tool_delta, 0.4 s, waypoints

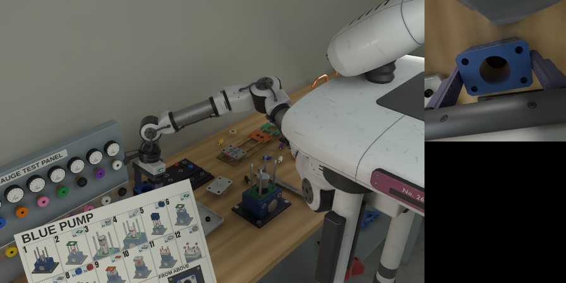R -239 880 1072, -14 98 -15, -71 0 70, 92. Base. Camera 1751, -2 54 84, 100 3 0

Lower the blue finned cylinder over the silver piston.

R502500491500500500484 B500500500
